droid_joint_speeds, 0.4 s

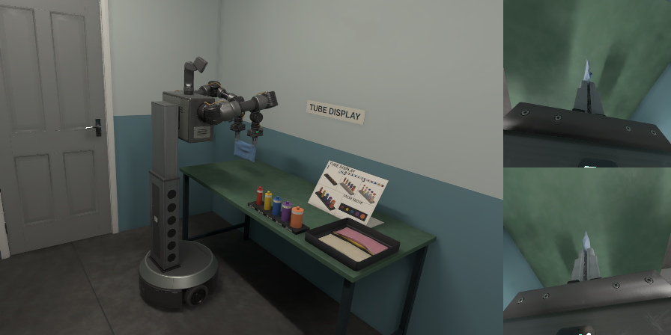R joints 105 15 -111 99 -71 12 84, 523 -119 1051, 1 0 -100, -100 2 -1, 2. L joints 106 10 -112 95 -69 13 83, 527 89 1051, 1 0 -100, 100 -2 1, 3. Torso joints 832. Base. Camera -1064 -1945 1636, 62 72 -30, 77 -64 7

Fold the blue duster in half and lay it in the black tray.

[0.19, 0.03, -0.05, 0.29, 0.09, 0.08, 0.25, 1.00, 0.11, 0.05, 0.08, 0.28, -0.03, 0.03, 0.22, 0.95, 0.001, 0.000, 0.000, 0.000]
